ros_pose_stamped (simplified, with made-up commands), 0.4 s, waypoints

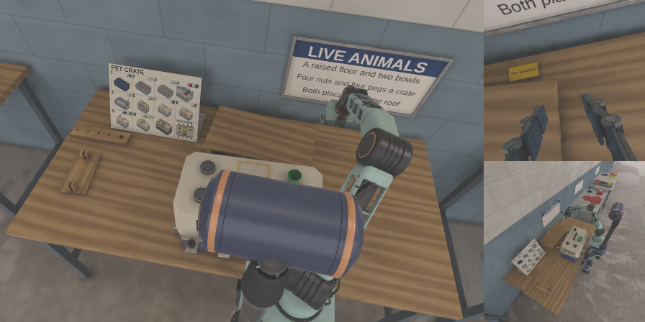R 708 -73 248, 45 4 -89, 8 -100 0, 53. Base. Camera -232 172 1192, 58 6 -81, 17 -98 5
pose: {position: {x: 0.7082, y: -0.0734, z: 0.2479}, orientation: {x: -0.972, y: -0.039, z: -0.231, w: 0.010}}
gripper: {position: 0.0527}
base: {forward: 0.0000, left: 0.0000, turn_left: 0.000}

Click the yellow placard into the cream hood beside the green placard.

pose: {position: {x: 0.7782, y: -0.0113, z: 0.2182}, orientation: {x: -0.970, y: -0.034, z: -0.242, w: 0.005}}
gripper: {position: 0.0473}
base: {forward: 0.0005, left: 0.0002, turn_left: 0.000}
